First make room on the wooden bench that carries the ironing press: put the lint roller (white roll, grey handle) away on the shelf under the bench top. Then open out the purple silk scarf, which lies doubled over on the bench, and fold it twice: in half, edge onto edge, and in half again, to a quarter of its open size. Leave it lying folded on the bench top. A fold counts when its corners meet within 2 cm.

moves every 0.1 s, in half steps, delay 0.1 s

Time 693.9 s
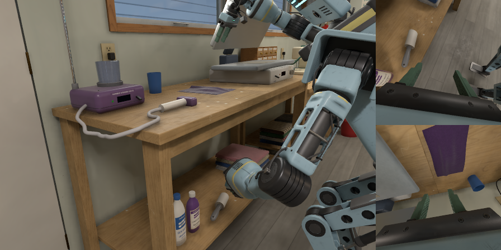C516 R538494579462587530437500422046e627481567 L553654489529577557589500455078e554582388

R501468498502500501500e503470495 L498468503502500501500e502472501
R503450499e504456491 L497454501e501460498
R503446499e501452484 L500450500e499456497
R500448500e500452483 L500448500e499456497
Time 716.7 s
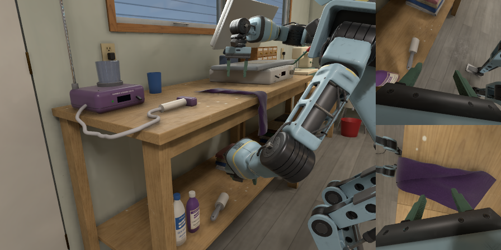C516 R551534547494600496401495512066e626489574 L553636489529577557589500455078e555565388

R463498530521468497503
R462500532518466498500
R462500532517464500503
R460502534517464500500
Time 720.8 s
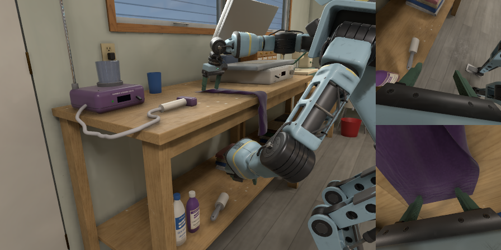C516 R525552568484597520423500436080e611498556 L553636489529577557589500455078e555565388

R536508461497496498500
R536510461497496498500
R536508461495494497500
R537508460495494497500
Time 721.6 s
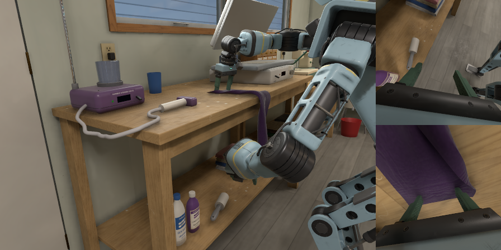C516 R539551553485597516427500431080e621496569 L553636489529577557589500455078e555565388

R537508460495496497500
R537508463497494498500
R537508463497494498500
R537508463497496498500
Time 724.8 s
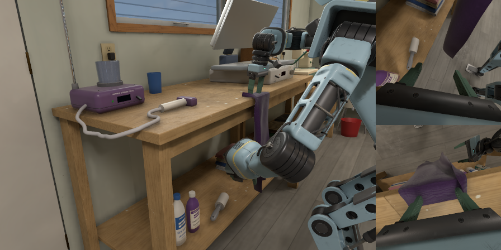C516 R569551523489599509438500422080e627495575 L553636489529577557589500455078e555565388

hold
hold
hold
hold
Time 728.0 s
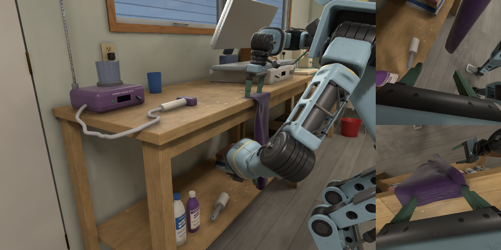C516 R567551520490599509438500422108e624495572 L553636489529577557589500455078e555565388

hold
hold
hold
hold
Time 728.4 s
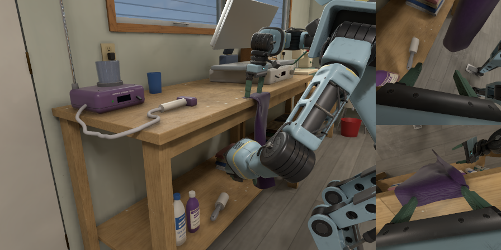C516 R567551520490599509438500422108e624495572 L553636489529577557589500455078e555565388

hold
hold
hold
hold
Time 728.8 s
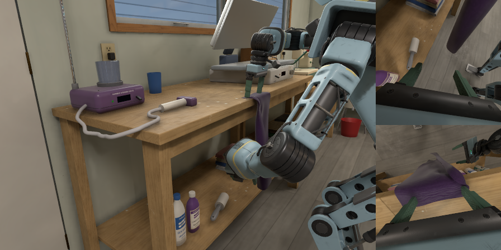C516 R567551520490599509438500422108e624495572 L553636489529577557589500455078e555565388

hold
hold
hold
hold
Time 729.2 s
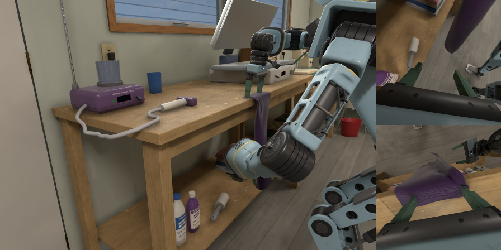C516 R567551520490599509438500422108e624495572 L553636489529577557589500455078e555565388

hold
hold
hold
hold
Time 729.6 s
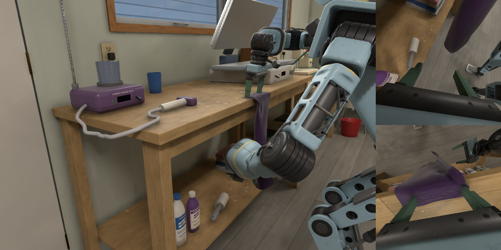C516 R567551520490599509438500422108e624495572 L553636489529577557589500455078e555565388

hold
hold
hold
hold
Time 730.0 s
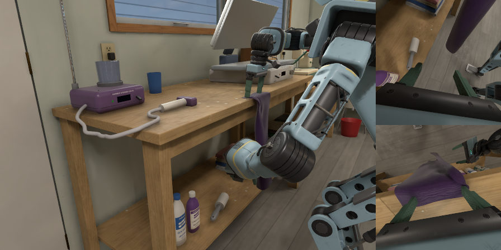C516 R567551520490599509438500422108e624495572 L553636489529577557589500455078e555565388

hold
hold
hold
hold
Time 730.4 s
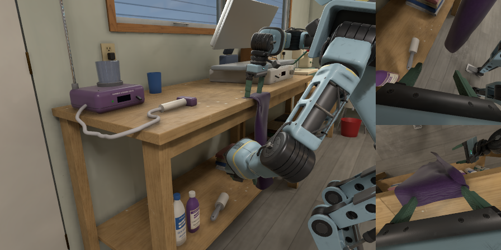C516 R567551520490599509438500422108e624495572 L553636489529577557589500455078e555565388

hold
hold
hold
hold
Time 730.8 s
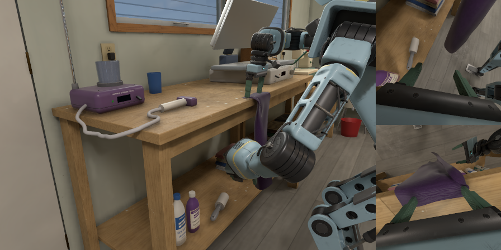C516 R567551520490599509438500422108e624495572 L553636489529577557589500455078e555565388

hold
hold
hold
hold
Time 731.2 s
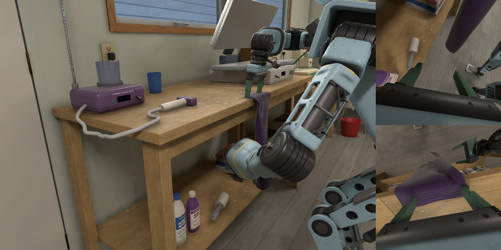C516 R567551520490599509438500422108e624495572 L553636489529577557589500455078e555565388

R496508502
R481508514501500503500
R468506526502500504500
R460508534502500504500
R458508537504500505500
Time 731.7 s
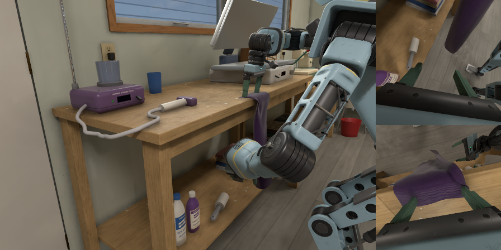C516 R564551522489599509438500422108e624495572 L553636489529577557589500455078e555565388

R458508537504500505500
R458506537503500507500
R458506537
R456508536504500505500
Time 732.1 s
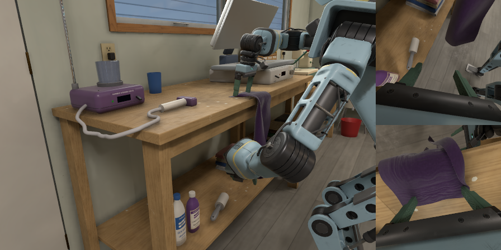C516 R555551529486598511437500422108e623495571 L553636489529577557589500455078e555565388

R456508536504500505500
R458508537503500507500
R458508537503500507500
R456508536504500505500
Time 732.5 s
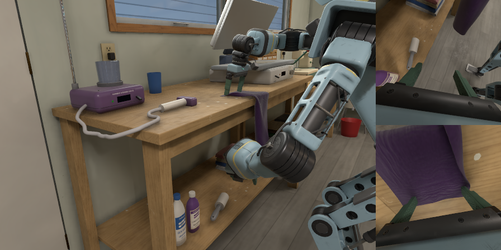C516 R546551537483598514437500422108e621496569 L553636489529577557589500455078e555565388

R456508536503500507500
R458506537504500508500
R458506537506500509500
R455506537508500510500
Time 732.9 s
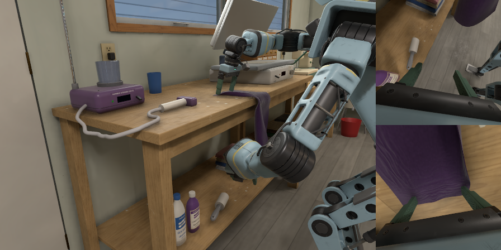C516 R537551545480596517437500422108e618497566 L553636489529577557589500455078e555565388

R456508536508500510500
R456508536507500512500
R456508536508500513500
R455508537509500511500
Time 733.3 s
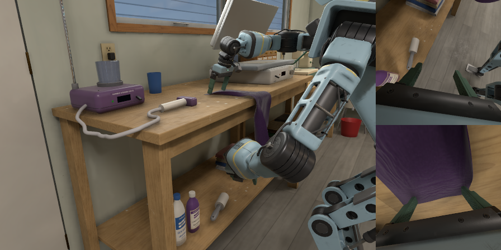C516 R528551552473594522437500423108e616497563 L553636489529577557589500455078e555565388

R455508537509498511500
R455508537508498513500
R456508536508500513500
R456508536509500511500
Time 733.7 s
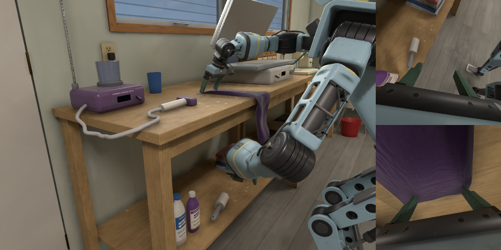C516 R521551558466590527437500422108e614498561 L553636489529577557589500455078e555565388

R456506536508500513500
R455506537508500513500
R455506537509500511500
R456506533509498511500
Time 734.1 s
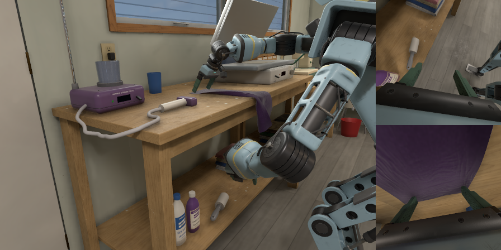C516 R512551566459585533437500423108e610500556 L553636489529577557589500455078e555565388

R459506532508498513500
R465506530508500510500
R480506518506500506500
R491506506
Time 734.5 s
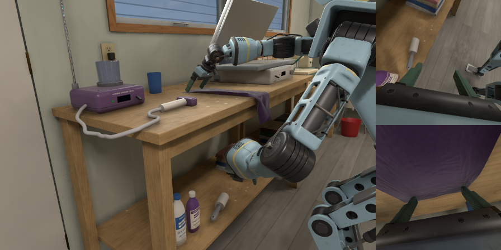C516 R503551572453579538437500422108e606503547 L553636489529577557589500455078e555565388

hold
R499508502
hold
hold
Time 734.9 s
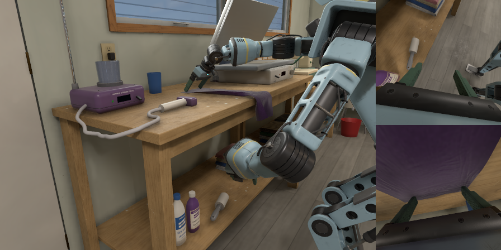C516 R503551573452579539437500422108e606503547 L553636489529577557589500455078e555565388

hold
hold
hold
hold
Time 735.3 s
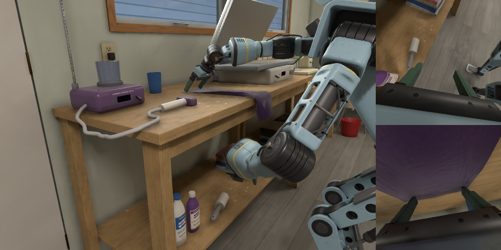C516 R503551573452578539437500422108e606503547 L553636489529577557589500455078e555565388

hold
hold
hold
hold
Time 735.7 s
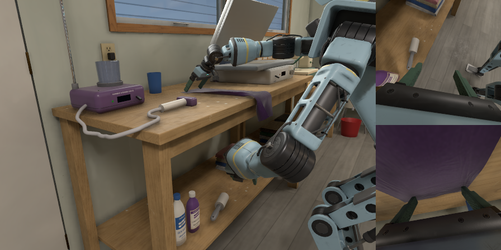C516 R503551573452578539437500422108e606503547 L553636489529577557589500455078e555565388

hold
hold
hold
hold
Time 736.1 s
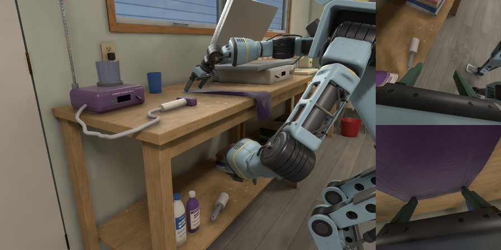C516 R503551573452578539437500422108e606503547 L553636489529577557589500455078e555565388

hold
hold
hold
hold
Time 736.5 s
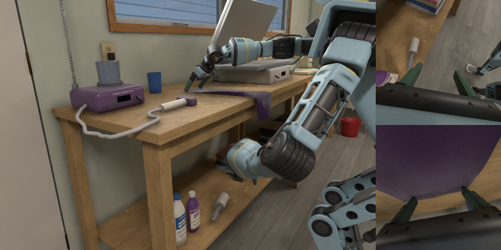C516 R503551573452578539437500422108e606503547 L553636489529577557589500455078e555565388

hold
hold
hold
hold
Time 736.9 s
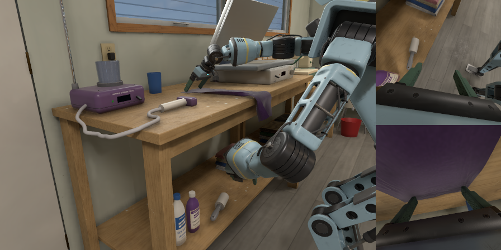C516 R503551573452578539437500422108e606503547 L553636489529577557589500455078e555565388

R500504500
R505482496497502498500
R514460490493504496495
R525450481490512493496
R534458475485520490500
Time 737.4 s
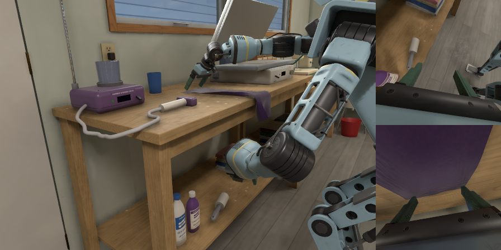C516 R504547572454580538436499423103e606500548 L552636489529577557589500455078e555565388

R538474473482526490497
R540486474482530490494
R538490475482532490500
R538492473481532489496
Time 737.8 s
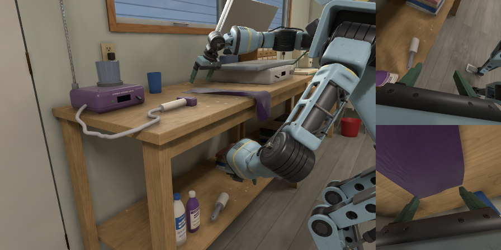C516 R512540566466587535423496436098e607495550 L553636489529577557589500455078e555565388

R537492470481532489500
R538490473481532489496
R538492473481532492500
R538494473480532494497
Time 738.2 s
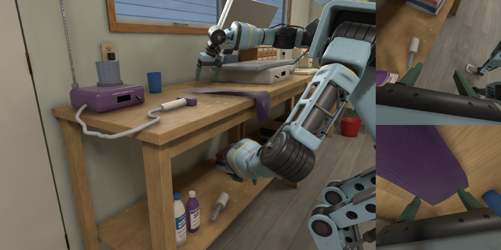C516 R521538560482594528408494460090e608492550 L553636489529577557589500455078e555565388

R535496473480530494500
R535496473480530494497
R535498473479532495500
R534500475478532497497
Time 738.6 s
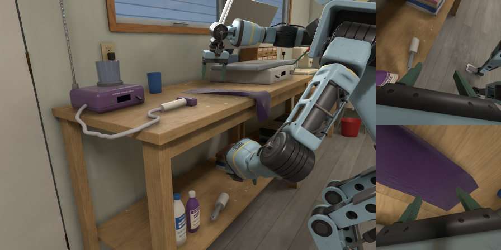C516 R528537554491598519402494481084e609491552 L553636489529577557589500455078e555565388

R533502476478532500500
R531502475480532501500
R530504477480530501500
R529506479479530503495
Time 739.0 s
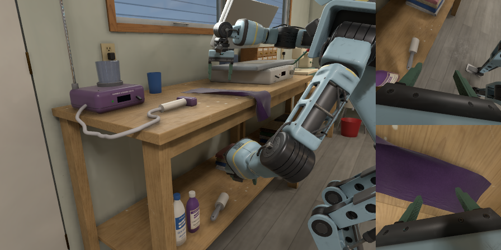C516 R536537548494600504401494509081e615494561 L553636489529577557589500455078e555565388

R528508480478532504500
R528508480478532504500
R526508479479530505500
R525508481479530505496
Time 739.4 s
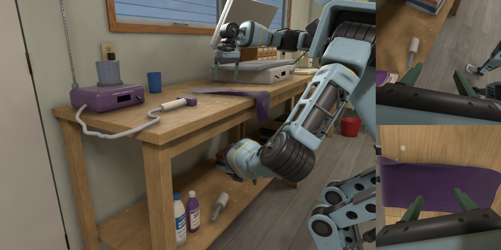C516 R541538545491599491405494530076e620497568 L553636489529577557589500455078e555565388

R525510481479532505500
R525510481479532505500
R525516481481530504500
R524522482481526504500
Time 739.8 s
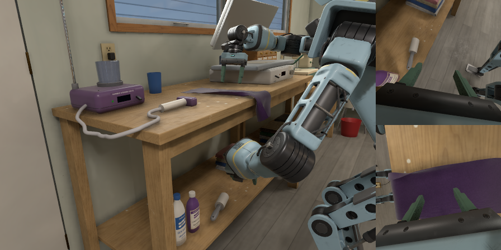C516 R547540540483596480415496552072e627503576 L553636489529577557589500455078e555565388

R518536488489516502500
R510544492494506501497
R503530495
hold
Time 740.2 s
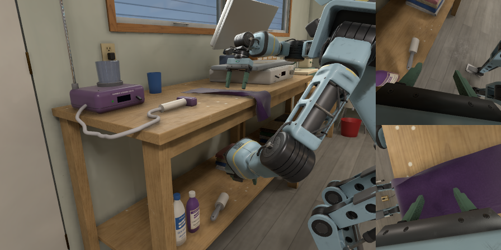C516 R551548537478594473423500563069e633510580 L553636489529577557589500455078e555565388

hold
hold
R500502500
hold
hold
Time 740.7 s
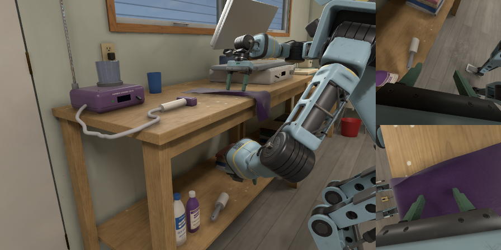C516 R551549537478594473422500563069e633510580 L553636489529577557589500455078e555565388

hold
R500502500
R500506500
R499510502
R499510502
R500510500
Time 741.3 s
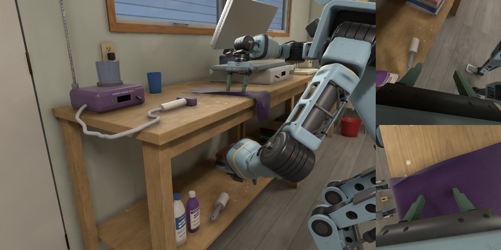C516 R551550537478594473422500563069e633511580 L553636489529577557589500455078e555565388

R500510500
R500510500
R500500500
hold
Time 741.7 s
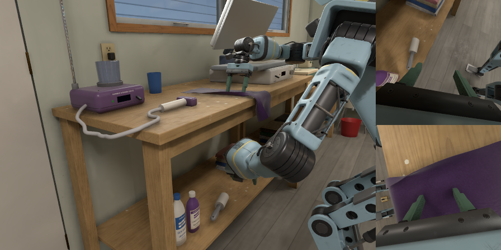C516 R551551537478594473422500563069e634512580 L553636489529577557589500455078e555565388

hold
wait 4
R497504501
R491508506
R480508515
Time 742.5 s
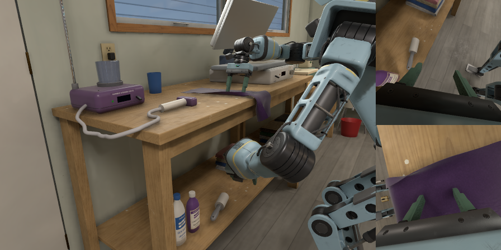C516 R551551537478594473422500563070e633511580 L553636489529577557589500455078e555565388

R470510526503500499500
R464510531
R462510532
R462508532
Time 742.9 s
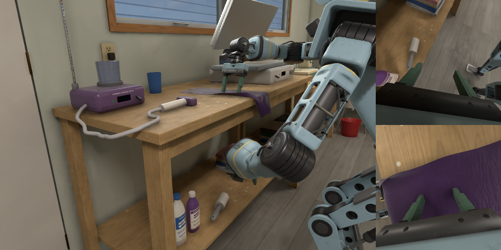C516 R545551542479594473422500563070e629511576 L553636489529577557589500455078e555565388

R460510534
R460510534
R463510533
R462510535
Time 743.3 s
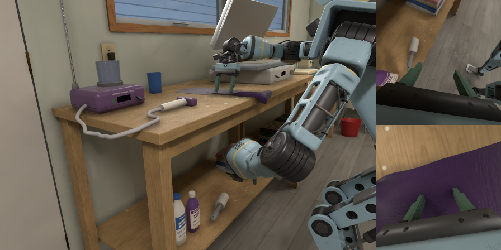C516 R537551548479594473422500563069e624509573 L553636489529577557589500455078e555565388

R462510532
R463510530
R469510528
R482510517
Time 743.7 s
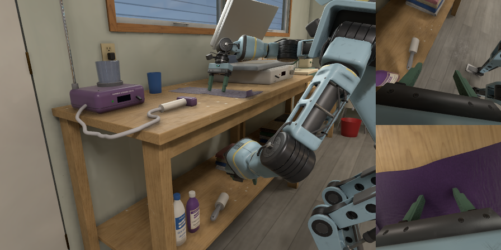C516 R530551554479594473422501563069e618507566 L553636489529577557589500455078e555565388

hold
hold
hold
R507510497
